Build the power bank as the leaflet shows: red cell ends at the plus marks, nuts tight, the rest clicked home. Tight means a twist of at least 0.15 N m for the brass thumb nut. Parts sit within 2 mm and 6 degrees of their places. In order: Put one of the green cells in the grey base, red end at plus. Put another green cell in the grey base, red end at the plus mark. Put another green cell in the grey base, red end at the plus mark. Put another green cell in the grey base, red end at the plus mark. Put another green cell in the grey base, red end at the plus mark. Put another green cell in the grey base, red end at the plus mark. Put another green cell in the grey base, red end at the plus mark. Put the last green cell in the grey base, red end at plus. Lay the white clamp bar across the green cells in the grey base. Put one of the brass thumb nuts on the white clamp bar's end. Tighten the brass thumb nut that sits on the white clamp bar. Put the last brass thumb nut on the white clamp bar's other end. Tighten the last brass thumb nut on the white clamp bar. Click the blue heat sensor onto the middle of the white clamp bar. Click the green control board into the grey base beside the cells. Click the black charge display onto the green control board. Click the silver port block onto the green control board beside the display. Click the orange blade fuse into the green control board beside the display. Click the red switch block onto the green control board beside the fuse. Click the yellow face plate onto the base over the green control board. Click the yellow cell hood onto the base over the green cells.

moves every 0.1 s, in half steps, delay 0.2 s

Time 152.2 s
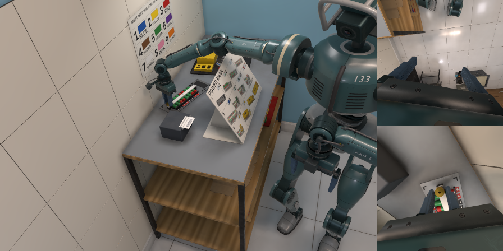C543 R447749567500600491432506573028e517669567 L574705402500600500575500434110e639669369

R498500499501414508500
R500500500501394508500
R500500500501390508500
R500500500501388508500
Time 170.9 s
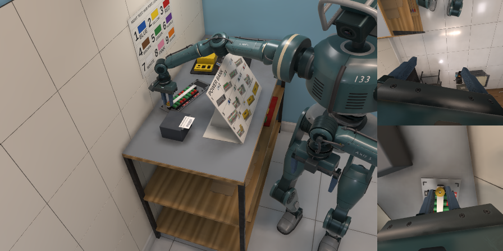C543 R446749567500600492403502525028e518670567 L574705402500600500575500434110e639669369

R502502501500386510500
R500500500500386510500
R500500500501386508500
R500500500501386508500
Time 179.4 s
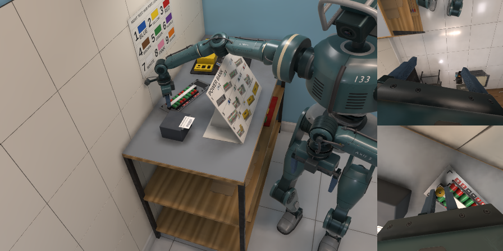C543 R446749567500600492479508597022e518671567 L574705402500600500575500434110e639669369

hold
hold
R501502498
hold
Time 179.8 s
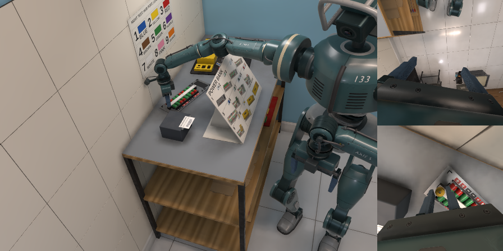C543 R446749567500600492479508597028e518671567 L574705402500600500575500434110e639669369

hold
hold
R502500501502454504500
R502500501505406507500
R500500500507388508500
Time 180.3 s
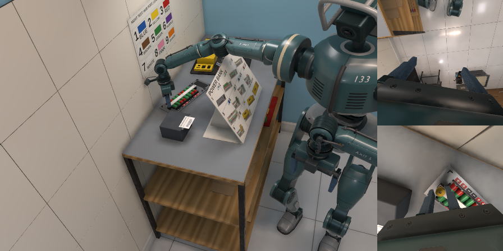C543 R446749567500600492476508597028e518671567 L574705402500600500575500434110e639669369

R498500499505386507500
R500500500506388505500
R500500500506388502500
R502500501506386502500
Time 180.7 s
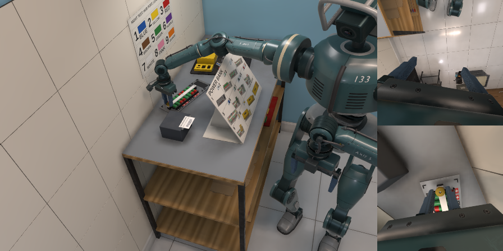C543 R446749567500600496413502548028e518670567 L574705402500600500575500434110e639669369

R500500500504386501500
R500500500504386501500
R500500500502388501500
R500500500500388500500
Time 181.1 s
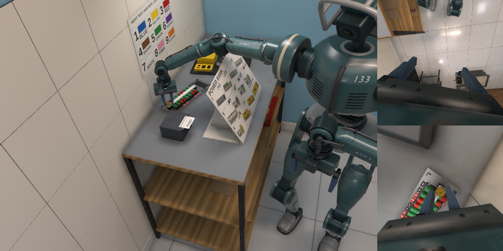C543 R446749567500600500406500467028e518670567 L574705402500600500575500434110e639669369

R500500500501388498500
R500500500501386498500
R500500500500394500500
R500500500500434500500
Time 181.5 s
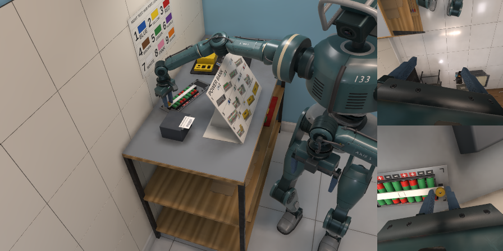C543 R446749567500600500461500408028e518670567 L574705402500600500575500434110e639669369

R500500500500474500500
hold
hold
R502500501500500500485
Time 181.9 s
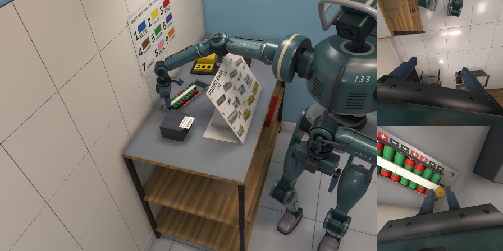C543 R446749567500600500500500400028e518670567 L574705402500600500575500434110e639669369

hold
R500500500
hold
hold
